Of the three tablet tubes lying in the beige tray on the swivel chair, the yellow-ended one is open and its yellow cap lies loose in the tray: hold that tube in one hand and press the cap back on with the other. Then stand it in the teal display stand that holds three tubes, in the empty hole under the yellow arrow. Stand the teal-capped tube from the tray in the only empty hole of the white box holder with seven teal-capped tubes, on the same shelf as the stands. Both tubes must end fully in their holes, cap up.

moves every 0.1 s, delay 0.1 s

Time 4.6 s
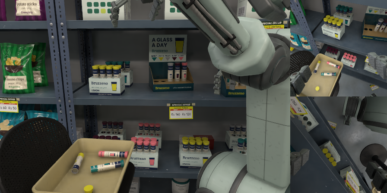C515 R588560484500600500425500433116e663525514 L491489431478563574589483542116e497476305

hold
L495506499500499498500
L486514498501498494500
L476524497502497489500
L469532496503495486500
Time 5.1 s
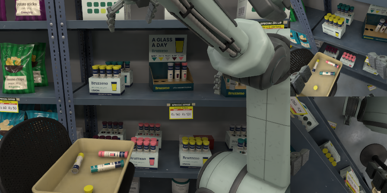C515 R588560484500600500425500433116e663525514 L487493431480564574587476543116e495480305

L466537497503493485500
L467538498503492485500
L477528499502494489500
L490512499501497495500
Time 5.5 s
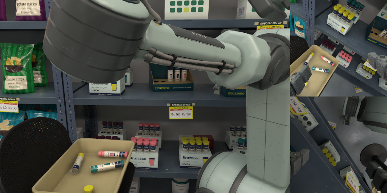C515 R588560484500600500425500433116e663525514 L472509429488564576575455549116e488499304

Le504493497
L498501500500499500460
L488514500501495494460
L478530501502491487460
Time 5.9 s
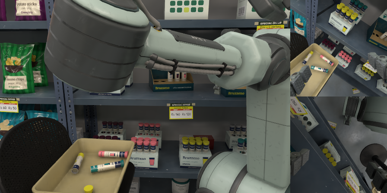C515 R588560484500600500425500433116e663525514 L470512429488563576572452551116e488502303

L475536501502490485500e490549510
L477535502502489486460e493551510
L479534503502488487460
L482534504502488487460
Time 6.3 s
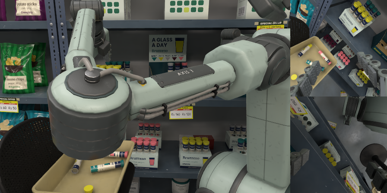C515 R588560484500600500425500433116e663525514 L460527430491563577550436558076e484522307

L484532505502487487463
L486531506501486487500
L487531506501486488500
L488530506501486488500
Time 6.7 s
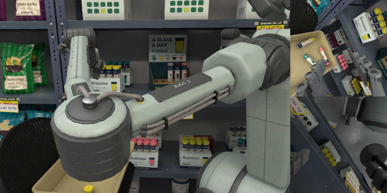C515 R588560484500600500425500433116e663525514 L453542433488564576524427564054e485529309

L490530507501486488500
L491528507501486489500
L491528507501486489500
L491529508501486488500
